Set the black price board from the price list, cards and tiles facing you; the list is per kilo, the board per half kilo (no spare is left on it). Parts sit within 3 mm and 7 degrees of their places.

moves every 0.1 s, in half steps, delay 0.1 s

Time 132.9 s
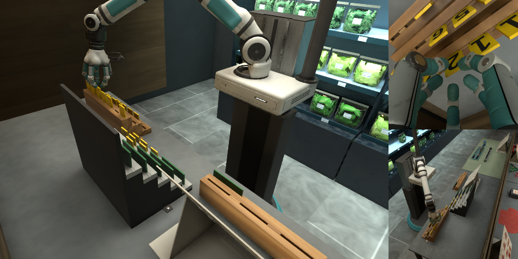C533 R397611510490599490427486433031t500476647i523493647m514519647r486519647l477492646e496507509

R503508497502500501500
R505518498
R505522498
R504518499t500502500i498500500m499498500r501499500l501501500
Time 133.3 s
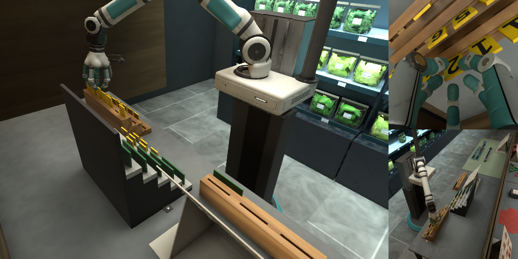C533 R397614510490599491427486433031t500476647i523493647m514519647r486519647l477492646e495507508

R503512499t500505500i495501500m497496500r503496500l504502500
R503506499t500505500i495502500m497496500
R503502499t500505500i494502500m497496500r503496500l505501500
Rt500505500i494502500m497495500r503496500l505501500
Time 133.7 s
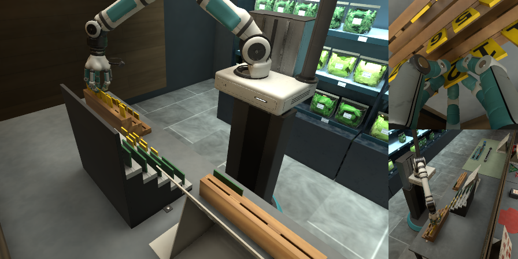C533 R397617510490599491427486433024t500480647i519494647m512516647r488516647l480494647e495508508

Rt500505500i494502500m497495500r503496500l505501500
Rt500505500i494502500m499499500r503495500l505502500
Rt500505500i493503499m500500499r501499500l505502500
Rt500505500i493503499r500500499l506503500
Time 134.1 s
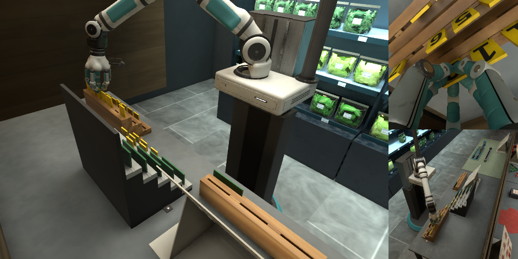C533 R397617509490599491427486433015t500487647i513495648m510514648r491513648l485494647e494508508

Rt500506500i492504500l506503499
Rt500506499i491504500l507503499
R502492501t500506499l509503501
R502484501t500504498r501497499l509503500
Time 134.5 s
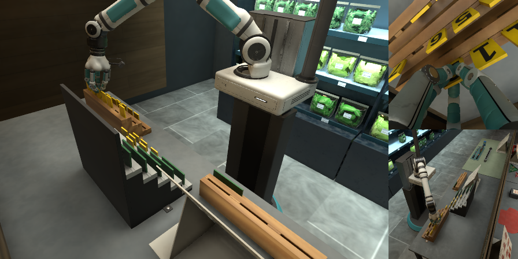C533 R397617510490599491427486433015t500491648i510497651m510516648r490515648l488496649e494508508

R502474501t500506497i489503494m496493497r504493497l508502494
R504468499t500506496l507502492
R515460505
R529452508i491503494
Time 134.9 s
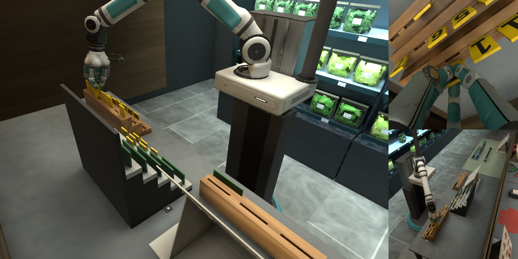C533 R397612510489599491427486433012t500492648i509498651m509515647r492514647l489497649e496507508

R545442499m498495497l507502496
R560438481501500498500
R566448454t500504497l506502496
R565462432i492504496
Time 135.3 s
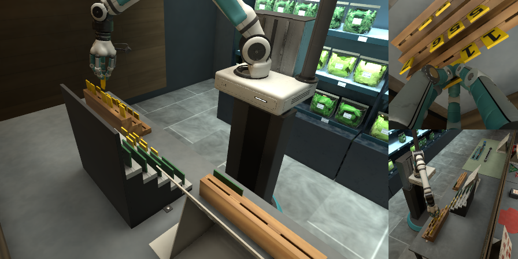C533 R406601509490599491427486433012t500492647i509498650m509514647r492514647l489497648e505497507

R562476418l506503496
R560486411501500498500
R554496409
R549502407501500498500
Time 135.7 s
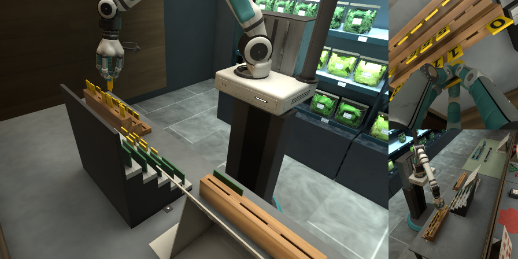C533 R421596489490599492427487433012t500491647i509498650m509515646r492514647l489497648e517489501

R547508406i493504496
R545510406t500503498l505503497
R543514405501500498500i493505496
R541516404
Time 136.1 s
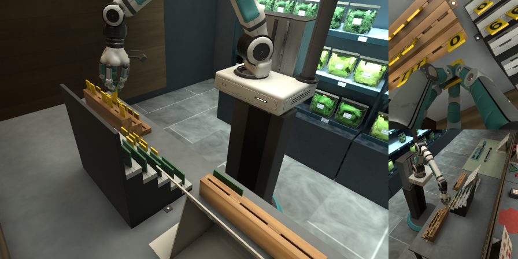C533 R430598469491599493427488433012t500491647i509498650m509515646r492514647l489497648e523486495

R537520405
R534524406t500503498i494505496
R534528408
R531528409
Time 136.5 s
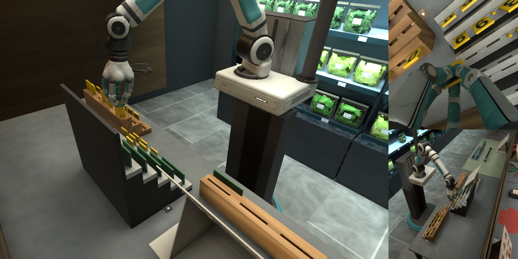C533 R438603447491599493426489433012t500491646i509498650m509515646r492514647l489497648e523487487

R525528420501498498500t500503498
R518528434l504503497
R510526455498500499500
R507520470t500503498
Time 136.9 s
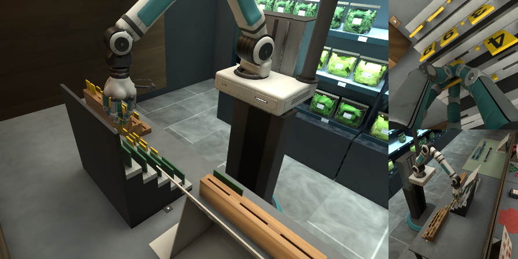C533 R443610431492600494427491432012t500491646i509498650m509515646r492514647l489497648e521491479

R503508486
Ri495506497l504504497
Rt500503498
hold
hold
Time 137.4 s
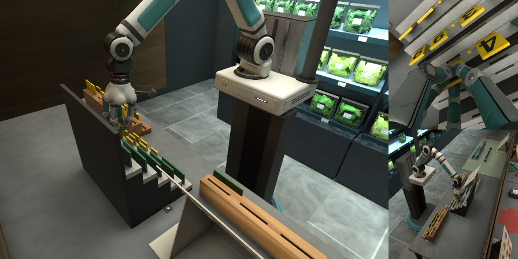C533 R443612428492599493427490433013t500491646i509498650m509515647r492514647l489497647e520492477

hold
R501502504502496494500
R499506504504492489500
R497508501
R499508502499498497500
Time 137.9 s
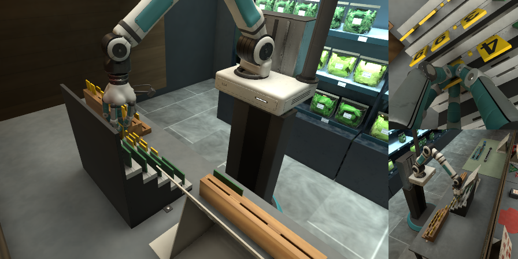C533 R443612428497600495428494430013t500491646i509498650m509515647r492514647l489497647e518494476

R501508503t500502498
R499512502
R496516499495500507500
R496516499490500511500
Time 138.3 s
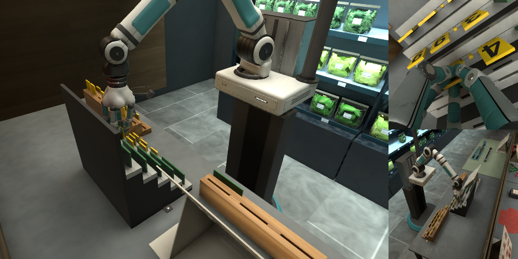C533 R443615428498600494429495430013t500490645i509498650m509515647r492514647l489497647e516495475

R500510500493500508500
hold
R499500502499500502500
hold
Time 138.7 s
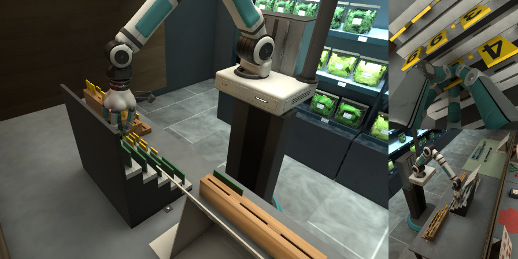C533 R442617427493599490429488430013t500490645i509498650m509515647r492514647l489497647e517494476

Rl503504498
hold
Ri496506497
hold
Rt500500499i498505497m499495498r501496497l501503498
Rt500492500i507503499m502499499r498500499l494501500
Rt500485500i516500499m504503500r495503499l486499500
Rt500484501i521498501m505504500r494505500l485498501
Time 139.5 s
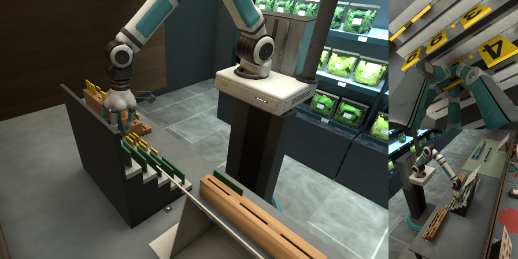C533 R442617427492599490430487430015t500489645i510498649m509515647r492514646l489497647e517494476

Rt500490501i516497499m505504501r493505501l487498501
Rt500497501i509496498m505504501r494506502l492497501
R500496500i500498498r495506502l497498500
R498490499t500501500i497499500m503504501r495506502l501499500
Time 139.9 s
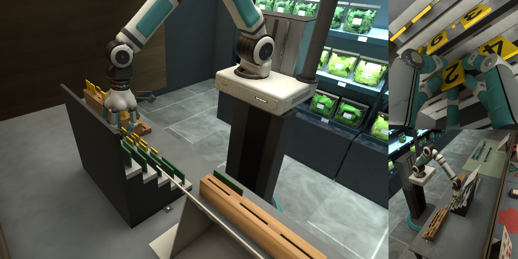C533 R442617427492599490430487430029t500474646i528495648m513517646r488516645l474494647e517494476

R498480499t500501500i496500500r496507502l503500499
R499470502t500501500r497506502
R500470517m500501501r499505502l502500500
R501474539t500501500i498499500m499499500r502499500
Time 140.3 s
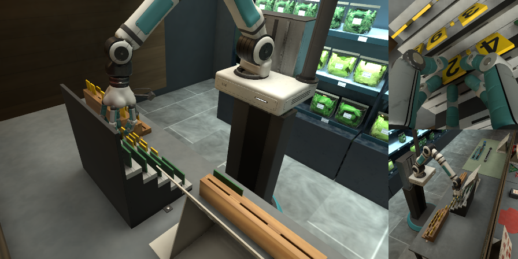C533 R442614427492599490430487430036t500475646i525494647m516520647r483521647l475493647e519493477

R502480565m498498499r503497499l501500500
R501484585l501500500
R496488599t500501501m499499500l501500500
R493492606500502500500r501499500
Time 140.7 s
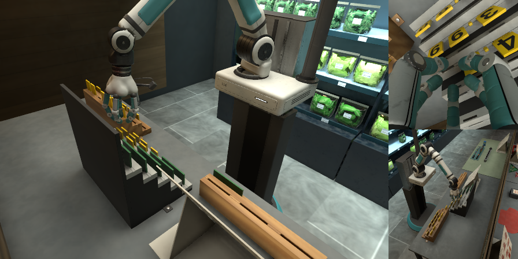C533 R442609440492599490430487430033t500476646i523493647m515519646r485520647l476493647e522489483

R493498608
R493502608
R491506607502502501500
R488510608
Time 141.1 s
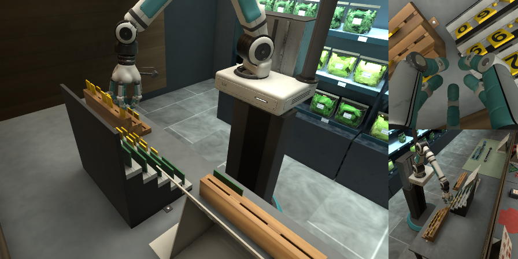C533 R440609463492599489429487431032t500477647i523493647m514519647r486519647l477493647e524486492

R484516607
R481520604502502501500
R478528601
R474534599501502503500
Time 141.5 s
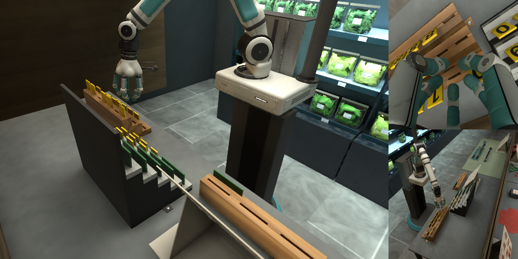C533 R437613486491599490428487432031t500477647i523493647m514519647r486519647l477493647e521487499

R471542592
R465550583
R464554570502502501500
R464552553
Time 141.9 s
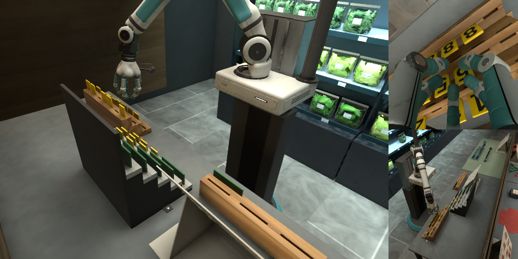C533 R430622506491599490428486432031t500477647i523493647m514519647r486519647l477493647e512492507

R471544534
R478534520
R488520510
hold
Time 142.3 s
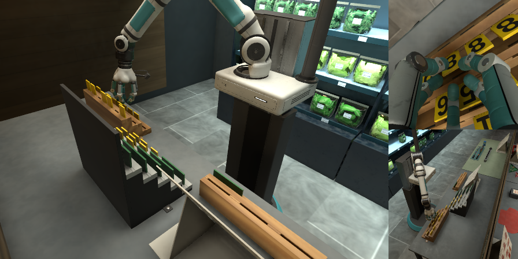C533 R423632514491599490427487433031t500477647i523493647m514519647r486519647l477493647e502500511

hold
hold
hold
R503498499
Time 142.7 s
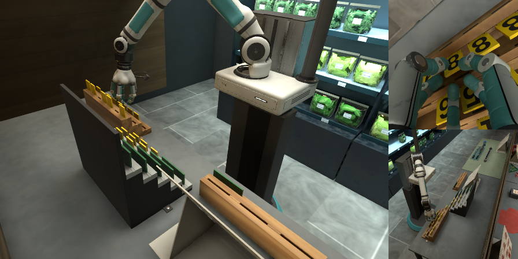C533 R422633515490599490427486433031t500477647i523493647m514519647r486519647l477493647e502501511

R503498497
hold
hold
R504500501
R504508501
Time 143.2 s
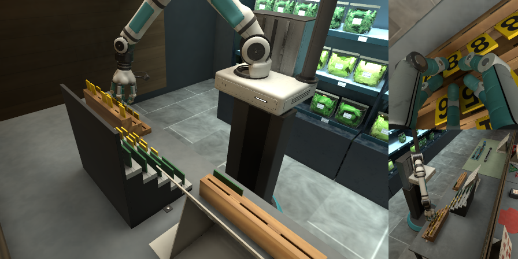C533 R422633514490599490427486433031t500477647i523493647m514519647r486519647l477493647e502501511

R506516502
R504518501
R504518501499500502500t500502500i497500500m498498500r501498500l502500500
R502514501t500506500i494501500m496496500r503496500l506501500
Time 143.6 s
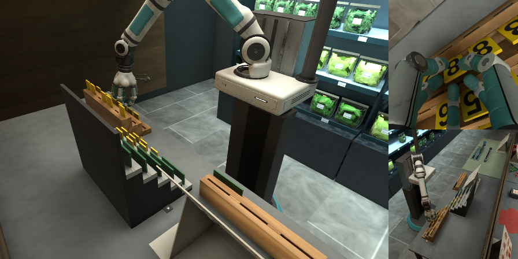C533 R423636515490599490427487433031t500477647i523493647m514519647r486519647l477493647e500502511

R502508501m496496500r503496500
Rt500506500i494502500m496495500r503495500l506502500
Rt500506500i494502500m497495500r503495500l506502500
Rt500506499i494502499m497495499r503495499l506502499
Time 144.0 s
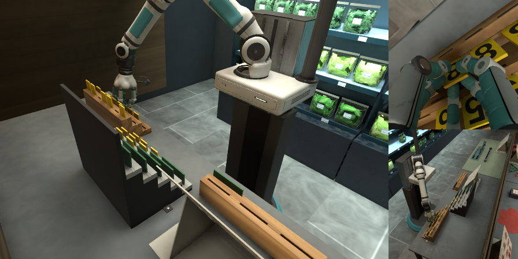C533 R423639515490599490427486433021t500483647i518494647m510515647r489515647l482494647e499503512

Rt500506499i493503499m499498499r502497499l506502499
Rt500505500i493503499m500499499r500500499l506503499
Rt500505500i493503499l506503499
Rt500505500i492504500l507503499
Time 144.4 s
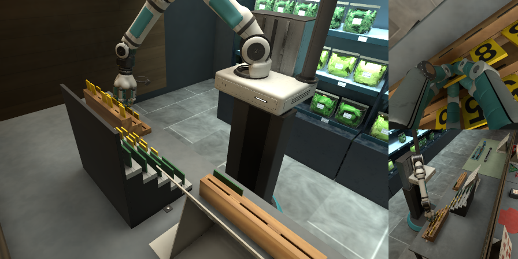C533 R423639515490599490427486433013t500489647i513495648m509513647r490513647l487495647e499503511

Rt500506499i491503500l508503500
R502492501t500503498i491503499m499497498r501498499l509503500
R502484501t500505496i491503493m496493496r503494497l508502494
R503476499t500505496i491503492
